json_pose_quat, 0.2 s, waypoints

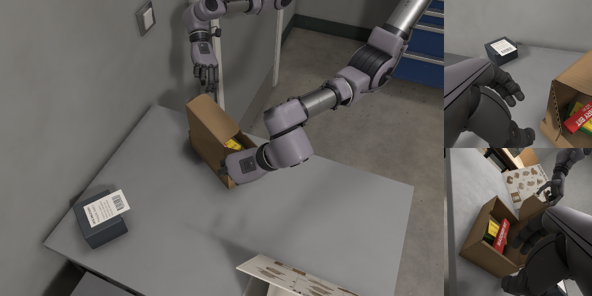R 496 -171 158, 35 18 -92, 16 95 25, 41, tips 15 19 125, 23 75 125, 5 75 125, -11 40 66, -27 37 59. L 627 175 199, -25 -41 -88, -91 40 7, 42, tips 15 -18 124, 23 -75 126, 5 -75 125, -11 -40 66, -27 -38 59. Base. Camera 977 649 1012, -33 -53 -78, -81 59 -5
{"right": {"position": [0.496, -0.171, 0.158], "rotation": [0.167, 0.101, 0.974, 0.112], "gripper": 0.041, "thumb": [0.015, 0.019, 0.125], "index": [0.023, 0.075, 0.125], "middle": [0.005, 0.075, 0.125], "ring": [-0.011, 0.040, 0.066], "little": [-0.027, 0.037, 0.059]}, "left": {"position": [0.627, 0.175, 0.199], "rotation": [0.224, 0.536, -0.807, 0.105], "gripper": 0.042, "thumb": [0.015, -0.018, 0.124], "index": [0.023, -0.075, 0.126], "middle": [0.005, -0.075, 0.125], "ring": [-0.011, -0.040, 0.066], "little": [-0.027, -0.038, 0.059]}, "base": [0.000, 0.000, 0.000]}

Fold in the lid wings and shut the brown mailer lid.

{"right": {"position": [0.508, -0.188, 0.176], "rotation": [0.116, 0.165, 0.973, 0.112], "gripper": 0.042, "index": [0.023, 0.076, 0.125], "ring": [-0.011, 0.040, 0.065], "little": [-0.027, 0.037, 0.060]}, "left": {"position": [0.653, 0.146, 0.204], "rotation": [0.223, 0.527, -0.817, 0.075], "little": [-0.027, -0.038, 0.060]}}
